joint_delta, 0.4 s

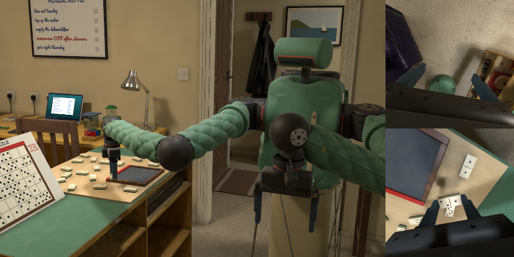R joints 86 6 94 123 95 90 100, 330 -744 75, 0 0 -100, 76 65 0, 53. L joints 78 21 -58 84 74 -116 56, 873 53 242, 0 0 -100, 0 -100 0, 110. Torso joints 561. Base. Camera 1747 164 652, -91 -35 -22, -36 93 1

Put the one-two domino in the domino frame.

R503599514491497489746492 L500501500499500501498500 B500500500
